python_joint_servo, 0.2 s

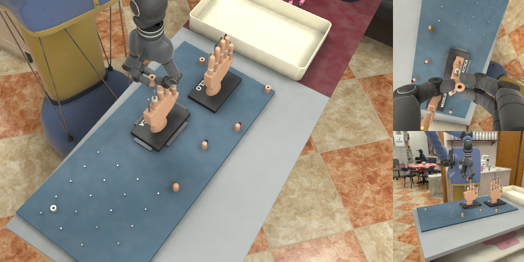R joints 140 20 -126 113 -58 36 -31, 671 -54 260, -1 0 -100, -88 -48 1, 6, tips 0 -17 159, 15 11 160, -15 13 161. Torso joints 613. Camera 1225 -415 1101, -37 36 -85, 63 78 6
arm.servo_j([2.437, 0.354, -2.201, 1.969, -1.011, 0.637, -0.534])
arm.gripper.move(0.006)
arm.move_thumb(0.000, -0.017, 0.159)
arm.move_index(0.015, 0.011, 0.160)
arm.move_middle(-0.015, 0.013, 0.161)
torso.move(0.613)

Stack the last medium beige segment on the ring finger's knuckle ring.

arm.servo_j([2.416, 0.348, -2.213, 1.959, -0.997, 0.638, -0.607])
arm.gripper.move(0.000)
arm.move_thumb(0.000, -0.014, 0.158)
arm.move_index(0.015, 0.009, 0.159)
arm.move_middle(-0.015, 0.010, 0.159)
